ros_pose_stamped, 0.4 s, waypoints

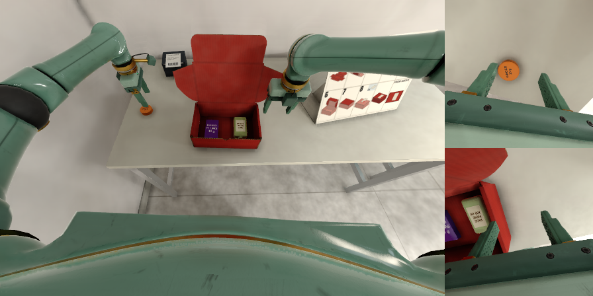R 523 -180 132, 13 1 -99, 0 -100 0, 72. L 606 338 98, 1 -3 -100, -98 -19 -1, 71. Base. Camera 139 3 535, 48 2 -88, 4 -100 0
right_pose: {position: {x: 0.5234, y: -0.1796, z: 0.1321}, orientation: {x: -0.998, y: -0.001, z: -0.063, w: 0.003}}
right_gripper: {position: 0.0724}
left_pose: {position: {x: 0.6057, y: 0.3385, z: 0.0981}, orientation: {x: 0.773, y: -0.635, z: 0.014, w: 0.006}}
left_gripper: {position: 0.0708}
base: {forward: 0.0000, left: 0.0000, turn_left: 0.000}

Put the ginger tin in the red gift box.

right_pose: {position: {x: 0.5234, y: -0.1796, z: 0.1320}, orientation: {x: -0.998, y: -0.001, z: -0.063, w: 0.003}}
left_pose: {position: {x: 0.6188, y: 0.3750, z: 0.0559}, orientation: {x: 0.710, y: -0.704, z: 0.008, w: -0.002}}
